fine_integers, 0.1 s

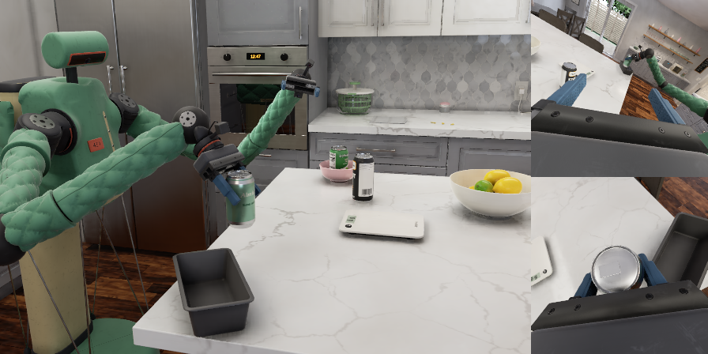R 869 -537 185, 69 -24 -68, -33 -94 0, 65. L 815 260 317, 23 -97 -7, -95 -24 22, 110. Camera 1237 -1598 552, -28 92 -28, 96 28 -2
86879,-53686,18536,27276,-4654,11843,6471,81540,26011,31717,15154,-9459,11782,11000

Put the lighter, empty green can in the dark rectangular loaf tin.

86663,-59408,18718,26860,-5412,11755,6184,81543,26003,31716,15141,-9457,11793,11000
